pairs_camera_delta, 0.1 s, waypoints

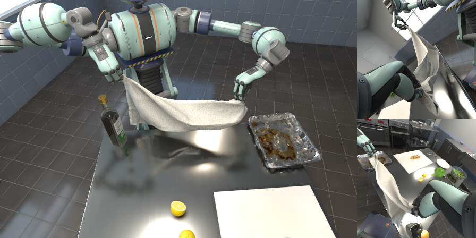R -218 -154 802, 9 42 90, 50 77 -40, 0, tips 17 39 125, 22 50 126, 7 48 126, -12 47 122. L 252 -88 899, -6 83 55, 95 -12 29, 0, tips 16 -34 125, 22 -49 125, 8 -50 126, -13 -48 121. Camera 842, -5 -69 -72

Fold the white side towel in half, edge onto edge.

R: position x=+6 y=+17 z=+11 rotation rx=+0.4 ry=+0.3 rz=-0.3 grip=+1 thumb thumb_x=+3 thumb_y=+35 thumb_z=-19 index index_x=-3 index_y=-21 index_z=-11 middle middle_x=-1 middle_y=-12 middle_z=-8 | L: position x=-26 y=+71 z=+45 rotation rx=-0.2 ry=-0.2 rz=-0.2 grip=-1 thumb thumb_x=+3 thumb_y=-36 thumb_z=-17 index index_x=-4 index_y=+20 index_z=-10 middle middle_x=-3 middle_y=+11 middle_z=-6 ring ring_x=+0 ring_y=+0 ring_z=+0
